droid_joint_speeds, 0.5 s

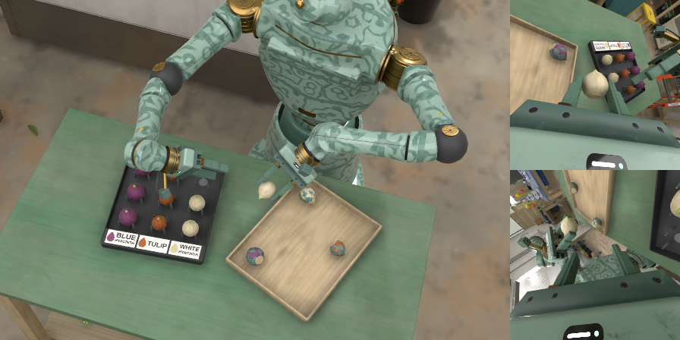R joints 96 22 -60 52 -96 127 -21, 594 -89 175, -44 76 -48, 1 -53 -85, 60. L joints 126 40 -106 122 -137 54 79, 575 48 164, 62 -47 -63, -28 -88 39, 43. Torso joints 183. Base. Camera 1446 366 1739, -49 -20 -85, -43 90 3

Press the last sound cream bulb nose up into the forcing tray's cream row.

[-0.02, -0.34, -0.04, -0.54, 0.17, 0.31, -0.26, 0.45, -0.10, -0.02, 0.05, -0.04, 0.16, -0.52, -0.28, 0.67, 0.003, 0.000, 0.000, 0.000]
